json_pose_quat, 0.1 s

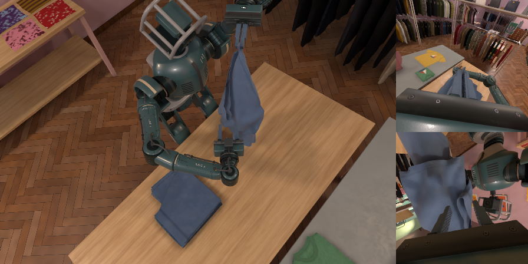R 441 -136 1172, -67 74 -9, -74 -67 1, 50. L 407 -24 1502, 49 -81 -34, -86 -52 -1, 4. Base. Camera 817 -534 2135, -41 28 -87, 72 68 -12
{"right": {"position": [0.441, -0.136, 1.172], "rotation": [0.269, -0.673, 0.303, 0.619], "gripper": 0.050}, "left": {"position": [0.407, -0.024, 1.502], "rotation": [0.281, 0.711, -0.403, 0.502], "gripper": 0.004}, "base": [0.000, 0.000, 0.000]}

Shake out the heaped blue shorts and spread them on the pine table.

{"right": {"position": [0.429, -0.123, 1.173], "rotation": [0.261, -0.675, 0.289, 0.627]}, "left": {"position": [0.406, -0.024, 1.503], "rotation": [0.282, 0.710, -0.404, 0.503], "gripper": 0.000}}
